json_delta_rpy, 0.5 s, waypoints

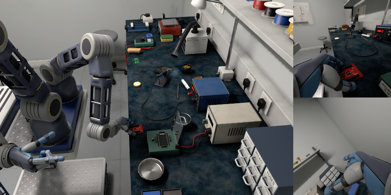R 348 -443 320, 90 44 3, 44 -90 1, 61, tips 13 -11 103, 13 89 104, 5 37 63, -9 34 56. L 546 -96 12, 70 8 -71, 11 -99 -1, 38, tips 13 -4 104, 13 -74 105, 5 -37 62, -9 -34 55. Camera 570 -877 809, 5 78 -62, 100 -8 -3

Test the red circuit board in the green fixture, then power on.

{"right": {"position": {"x": 0.1, "y": -0.1, "z": -0.1}, "rotation": {"roll": 0.0, "pitch": -0.1, "yaw": 0.0}, "thumb": {"thumb_x": -0.2, "thumb_y": 0.3, "thumb_z": 0.1}, "index": {"index_x": -0.1, "index_y": 0.2, "index_z": 0.2}, "middle": {"middle_x": 0.0, "middle_y": 0.0, "middle_z": -0.1}, "ring": {"ring_x": 0.0, "ring_y": 0.0, "ring_z": -0.1}}, "left": {"position": {"x": 0.0, "y": 0.0, "z": 0.1}, "grip": 0.31, "thumb": {"thumb_x": 0.0, "thumb_y": -8.5, "thumb_z": 0.0}, "index": {"index_x": 0.0, "index_y": 11.5, "index_z": 0.0}, "middle": {"middle_x": 0.0, "middle_y": 0.0, "middle_z": 0.1}, "ring": {"ring_x": 0.0, "ring_y": 0.0, "ring_z": 0.1}}}
